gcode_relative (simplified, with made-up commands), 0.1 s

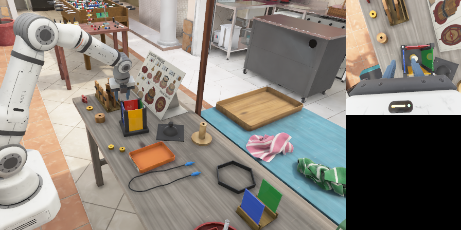R 588 216 198, 10 32 -94, 96 -28 1, 42. Camera 122 -787 810, 52 66 -55, 80 -60 4

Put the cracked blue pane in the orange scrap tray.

G91 G1 X0.0 Y0.2 Z-0.4
